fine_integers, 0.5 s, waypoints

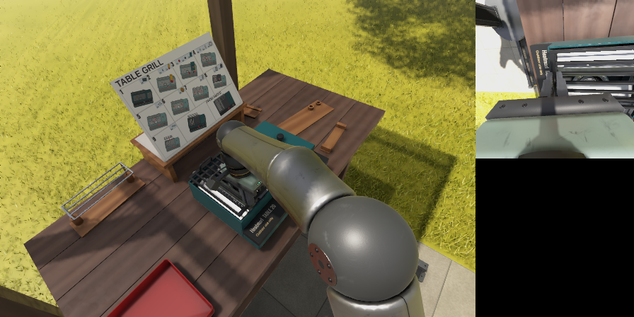R 535 -243 161, -14 0 -99, 99 1 -14, 7. Base. Camera 265 39 775, 48 -46 -75, -74 -67 -7
53486,-24281,16129,-21333,-21566,1518,673,0,0,0

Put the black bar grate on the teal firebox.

53436,-24314,15296,-21426,-21662,1379,0,1,-5,0
